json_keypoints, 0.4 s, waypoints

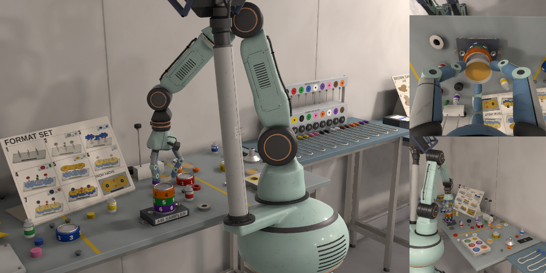R 232 254 999, 0 1 -100, 50 86 1, 49, tips 0 -32 146, 28 17 146, -28 16 146. Base. Camera -1051 988 1539, 79 -55 -27, -58 -81 -2
{"arm": {"points": [231.8, 252.8, 1118.7, 214.3, 223.9, 998.5, 248.8, 283.4, 998.9], "thumb": [0.0, -32.0, 146.1], "index": [28.2, 16.7, 146.2], "middle": [-27.9, 16.4, 146.3]}, "base": [0.0, 0.0, 0.000]}

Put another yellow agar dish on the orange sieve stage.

{"arm": {"points": [232.9, 252.6, 1095.9, 219.0, 230.0, 975.8, 246.1, 276.8, 976.0], "thumb": [0.0, -24.5, 143.7], "index": [17.5, 11.2, 143.2], "middle": [-17.9, 10.1, 142.8]}, "base": [-0.2, 0.2, 0.000]}
